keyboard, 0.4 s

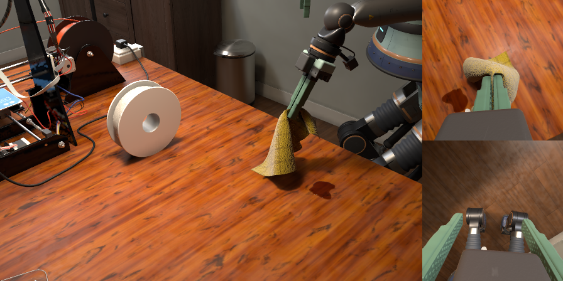R 274 496 1564, 0 100 0, 3 0 100, 80. L 161 558 1008, -43 88 -18, -37 1 93, 2. Camera 1475, -2 53 85, 100 4 0

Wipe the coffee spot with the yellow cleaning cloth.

L> d12 f64 s9 x2
